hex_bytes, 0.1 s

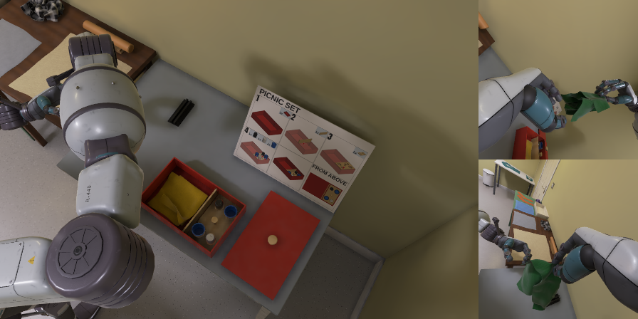R -371 818 664, -5 99 13, -42 -14 90, 0, tips 23 51 151, 32 69 155, 5 66 153. L -509 1000 685, 79 -32 -52, -55 -3 -83, 38, tips 21 -29 153, 30 -87 155, 6 -88 155. Base. Camera 1287, 1 90 45, 100 -1 0

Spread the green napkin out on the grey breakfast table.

800800800800800800FFF8008008008008008008008008008097F48267CB851804ADB800800800800800800800800800800800800
